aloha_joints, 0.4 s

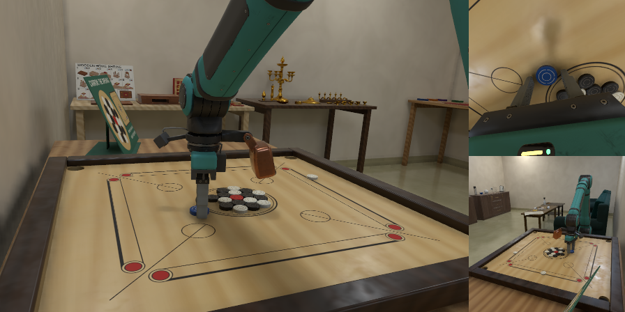R joints -3 17 103 0 60 106, 774 35 15, 0 0 -100, 97 -23 0, 55. Base. Camera 107 215 289, 91 -34 -23, -33 -94 5
[-0.048, 0.290, 1.803, 0.003, 1.046, 1.845, 0.50, 0.000, 0.000, 0.000]

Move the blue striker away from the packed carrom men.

[-0.047, 0.292, 1.802, 0.003, 1.046, 1.844, 0.32, 0.000, 0.000, 0.000]
